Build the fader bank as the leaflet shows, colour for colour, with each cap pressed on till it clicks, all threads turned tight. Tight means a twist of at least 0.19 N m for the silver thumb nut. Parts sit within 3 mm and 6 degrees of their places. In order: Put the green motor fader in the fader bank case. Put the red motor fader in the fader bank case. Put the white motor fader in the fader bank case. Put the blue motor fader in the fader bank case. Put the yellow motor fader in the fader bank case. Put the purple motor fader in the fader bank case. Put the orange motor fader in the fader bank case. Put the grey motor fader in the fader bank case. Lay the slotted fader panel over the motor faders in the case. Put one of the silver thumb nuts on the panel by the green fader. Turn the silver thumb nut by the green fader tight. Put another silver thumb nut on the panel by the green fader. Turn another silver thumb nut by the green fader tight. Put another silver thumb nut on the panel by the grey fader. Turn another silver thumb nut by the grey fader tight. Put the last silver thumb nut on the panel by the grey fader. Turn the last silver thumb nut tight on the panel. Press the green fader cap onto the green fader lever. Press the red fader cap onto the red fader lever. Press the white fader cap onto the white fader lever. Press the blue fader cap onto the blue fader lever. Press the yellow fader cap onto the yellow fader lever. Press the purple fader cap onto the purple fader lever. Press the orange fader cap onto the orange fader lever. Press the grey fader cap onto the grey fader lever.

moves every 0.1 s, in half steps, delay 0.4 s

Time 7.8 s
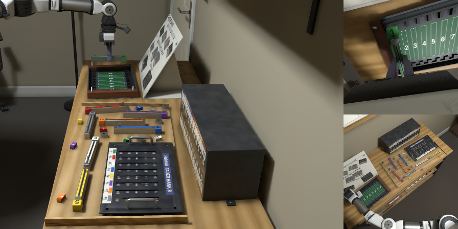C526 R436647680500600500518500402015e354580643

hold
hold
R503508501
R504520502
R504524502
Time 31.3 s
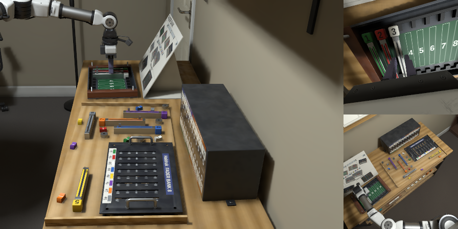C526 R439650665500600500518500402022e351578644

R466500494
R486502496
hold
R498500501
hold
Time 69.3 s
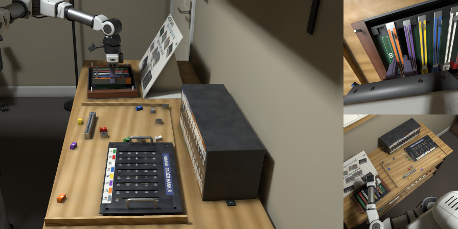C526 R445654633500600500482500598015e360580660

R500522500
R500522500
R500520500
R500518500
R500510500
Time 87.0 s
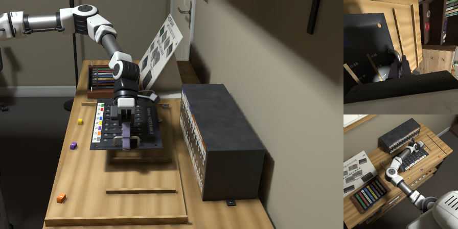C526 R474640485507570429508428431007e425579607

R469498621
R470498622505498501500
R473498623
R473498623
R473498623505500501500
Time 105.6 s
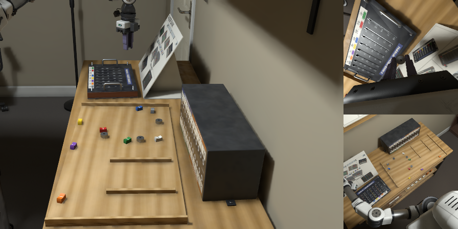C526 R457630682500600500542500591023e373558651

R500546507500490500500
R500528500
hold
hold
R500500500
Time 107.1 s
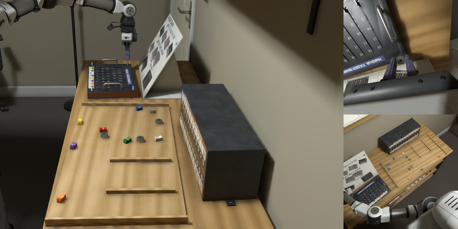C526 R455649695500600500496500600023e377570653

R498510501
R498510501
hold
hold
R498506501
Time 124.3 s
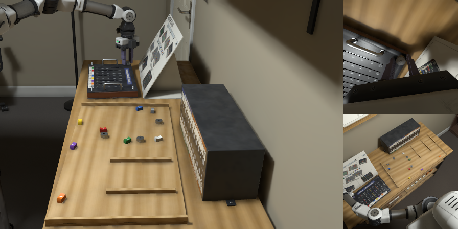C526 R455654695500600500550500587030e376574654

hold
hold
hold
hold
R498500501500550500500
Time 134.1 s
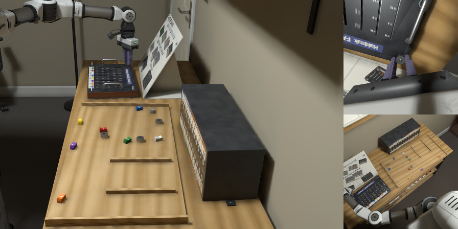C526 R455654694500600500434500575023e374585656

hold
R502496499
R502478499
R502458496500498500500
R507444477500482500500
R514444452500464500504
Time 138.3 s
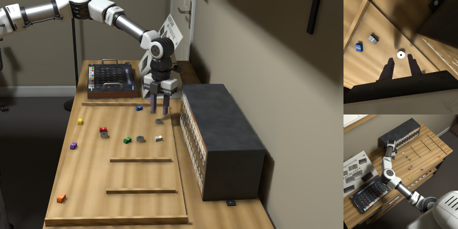C526 R497652559500600500587500450037e423569606

R500516500
hold
hold
R498498501500500500463
hold
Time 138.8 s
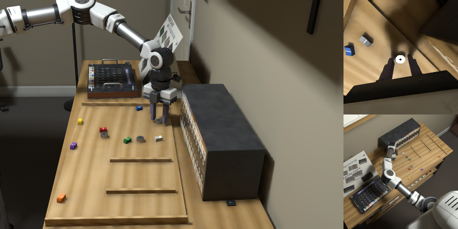C526 R497660558500600500587500450037e425573605

R500500500
hold
hold
hold
hold
hold
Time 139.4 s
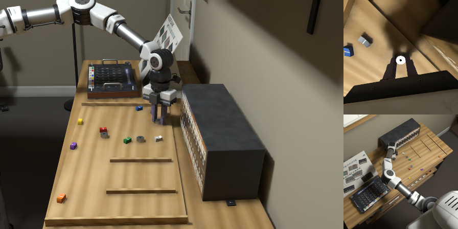C526 R497660558500600500587500450023e424573605

hold
hold
R502500499
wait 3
R500480500
R498454501
R495420508500496500500
R488406519501490502500
R468428552501478502500
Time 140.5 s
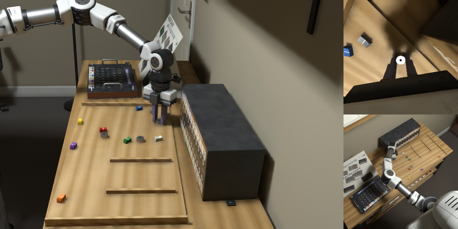C526 R497660558500600500587500450023e424572605

R446464585500464500500
R434488601498456501500e435476594
R433496602499454503500e431500596
R433502602501454502500e427504589
R433502602500454500500e422504583
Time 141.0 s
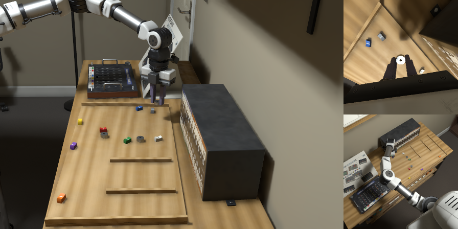C526 R492641566500600501592500461023e415558615

R432500605500454500500e417508579
R432500605501454502500e416500566
R433500602499454503500e414508560
R434500601501454502500e411512555
R435500603500454500500
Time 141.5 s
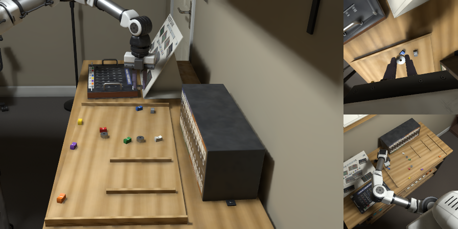C526 R474640594501600500600499504023e394558639

R434500604500454500500
R433500602500454500500
R433500602501454502500
R433500602501454502500
R433500602500454500500
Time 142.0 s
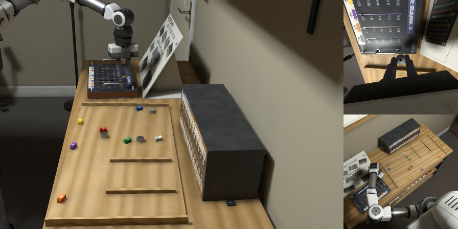C526 R455640623500600500589500546023e370558653

R434500601500456500500
R435500603501456502500e434502506
R434500604501454502500
R433500602500454500500
R437500598500456500500
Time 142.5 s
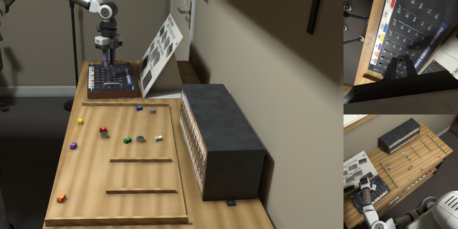C526 R437640651500600500560500580023e348555656

R442500590500460500500
R456500568501470502500
R471500545503480501500
R487498522
R497498506500498500500
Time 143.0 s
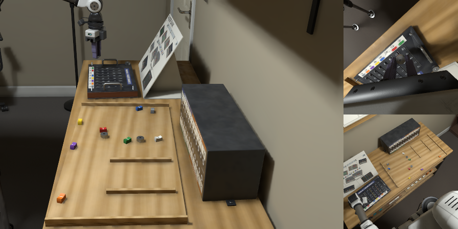C526 R419640679500600500522500598023e334556656

hold
hold
R500516500
R500532500
R500538500
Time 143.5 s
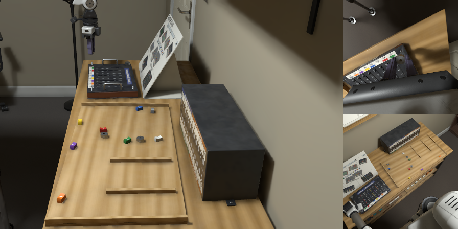C526 R414640687500600500509500600023e332556656

R502536499
R502526499
R500516500
R502510499
R503508498
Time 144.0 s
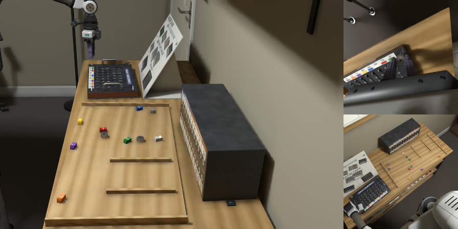C526 R414646687499600500510500600023e333560657

R502508499
R500512500
hold
hold
hold
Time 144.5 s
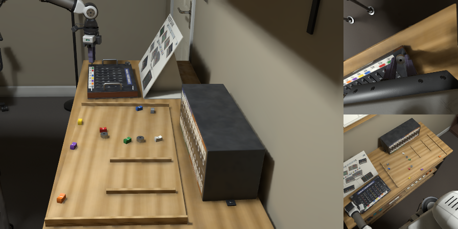C526 R414650687499600500510500600023e334561658

R500506500
R499510498500508500500
R499508498500548500500
R499504498500590500500
R499502498497610499500
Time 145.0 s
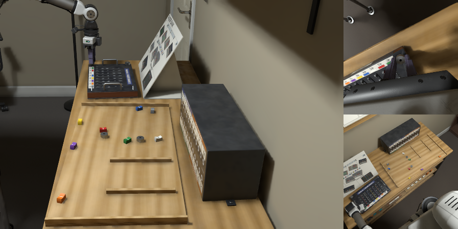C526 R414652687500600500510500600023e334562658

R499502498497616499500
R500502500500616500500e491526505
R500502500500616500500
R500502500497616499500
R500502500498616501500
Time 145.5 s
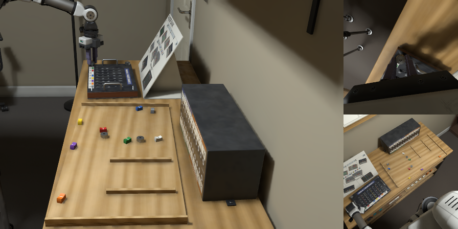C526 R414653687500600500577500564023e332566659

R502502499500616500500
R502502499500614500500
R502502499498616501500
R502502499497616499500
R502502499499616498500
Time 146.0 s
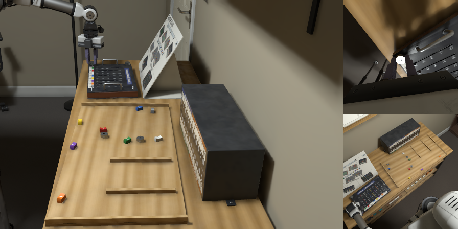C526 R414653687500600500592500462023e330571660

R503502498499616498500
R503502498498616501500
R503502498498616501500
R503502498497616499500
R503502498497616499500
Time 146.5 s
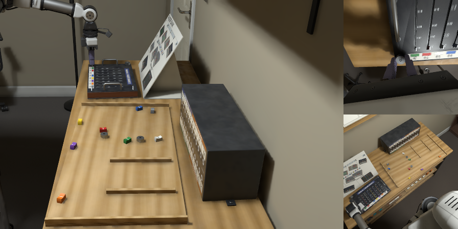C526 R414653687500600500510500400023e329575660

R502502496499616498500
R502502496497616499500
R502502496497616499500
R502502496497616499500
R502502496497616499500
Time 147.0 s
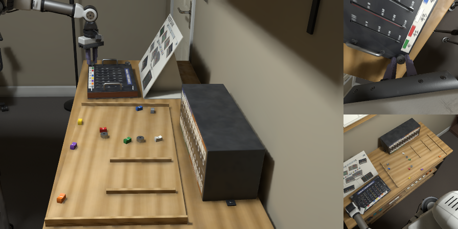C526 R414653687500600501417500445023e329577660

R501502497498616501510
R501502497498616501508
R501502497498600501500
R501502497500520500500
R501502497500432500500
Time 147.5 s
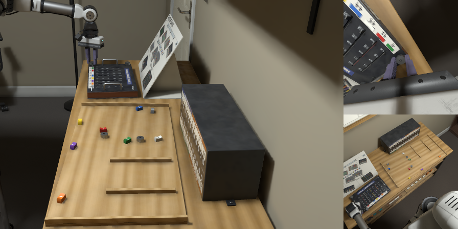C526 R414653687500600500412499548023e328579661

R500500500500392500500
R500500500500386500500e500500500
R500500500500386500500
R500500500500384500500
R500502500502384499500
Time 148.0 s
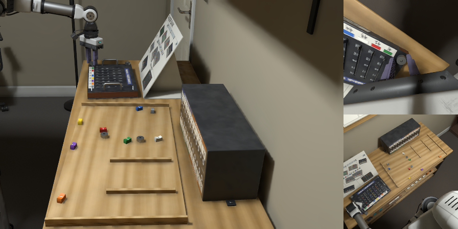C526 R414653687500600500410499543031e329579661

R500502500502386499500
R500502500500386500500
R500502500500384500500
R500502500500384500500
R500500500500386500500
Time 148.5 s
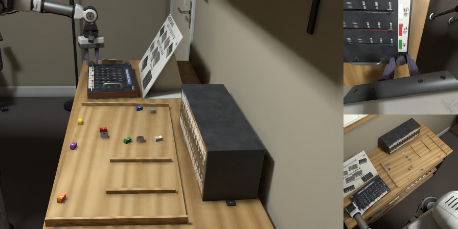C526 R414653687500600500420500440031e329578661

R500498500501386502500
R500500500501384502500e502494499
R500500500502384499500
R498500501502386499500
R500500500500386500500
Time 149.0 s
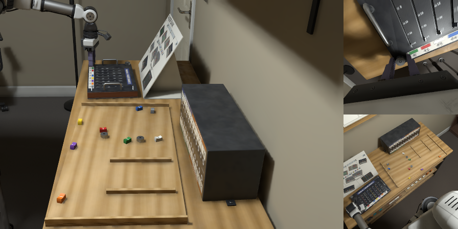C526 R414654687500600500516500401031e330575660

R502500499500384500500
R500500500501384502500
R498500501501386502500
R500498500500386500500
R500500500502384499500e503486498
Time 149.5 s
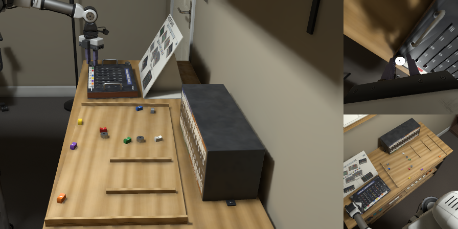C526 R414654687500600500595500469031e330572660

R501500502502384499500
R500500500500386500469
R500500500500386500500
R500500500501402502500
R499500498500482500500
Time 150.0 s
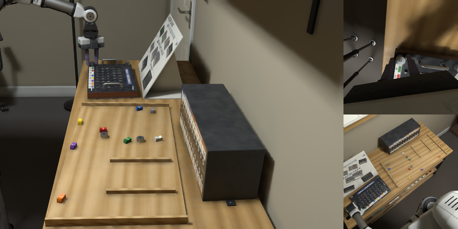C526 R414654687500600500572500570031e332568659

R500500500500568500500e490518503
R499500498498606501500
R499500498498616501500
R500500500500616500500
R500500500497616499500
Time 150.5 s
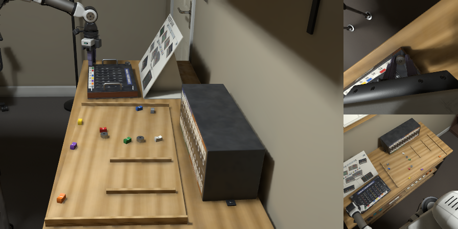C526 R414654687500600500541500591024e333566659

R502500499498616501500
R502500499500614500500
R502500499499614498500
R502500499497616499500
R502500499498616501500
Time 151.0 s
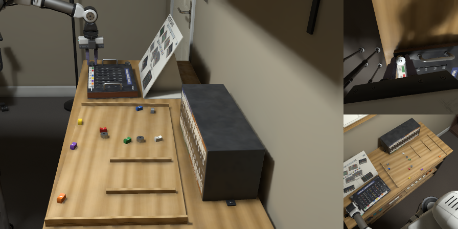C526 R414654687500600500600500506023e331571660

R502500499499616498500
R502500499499614498500
R502500499500614500500
R503500498497616499500
R503500498497616499500
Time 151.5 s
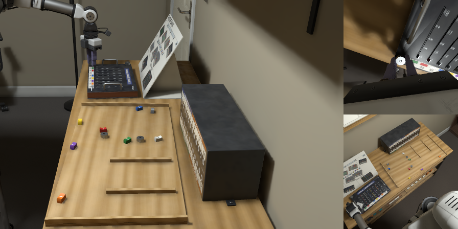C526 R414654687500600500552500414023e330574660

R503500498497616499500
R503498498497616499500
R502498496497614499500
R502498496497614499500
R502498496497616499500
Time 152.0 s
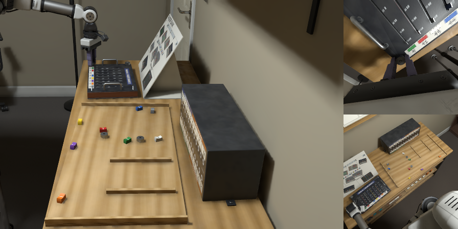C526 R414654687500600500448500415023e329577661

R502498496498616501500
R501498497498616501500
R501498497498616501510
R501498497498614501507
R501498497497606499500
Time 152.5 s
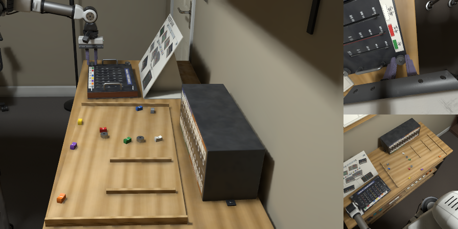C526 R414654687500600501400500506023e328579661

R501498497498568501500
hold
hold
hold
hold
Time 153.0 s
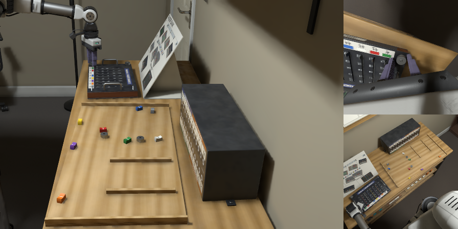C526 R414654687500600500446500584033e328581661

hold
R500500500500452500500
R500500500500404500500e497500499
R500500500502386499500
R500500500502386499500
R500500500500386500500
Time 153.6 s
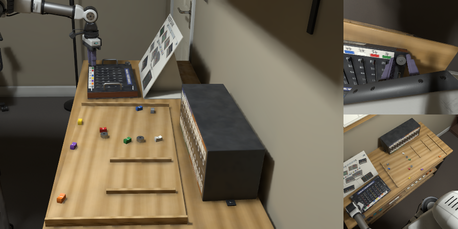C526 R414654687499600500443500582030e329580661

R500500500500384500500
R500500500500384500500
R500500500500386500500
R500500500501386502500e503500501
R500500500501384502500
